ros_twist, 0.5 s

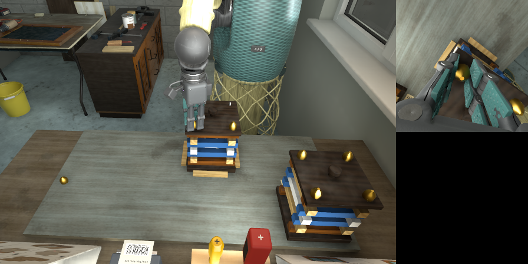R 697 -224 1048, 1 0 -100, -92 -39 -1, 21. Base. Camera 1260 -151 1514, -74 -8 -67, -11 99 0

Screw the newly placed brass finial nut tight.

twist: {linear: {x: 0.001, y: -0.001, z: 0.005}, angular: {x: 0.00, y: 0.00, z: 1.20}}
gripper: {position: 0.036}
cmd_vel: {linear: {x: 0.000, y: 0.000}, angular: {z: 0.000}}
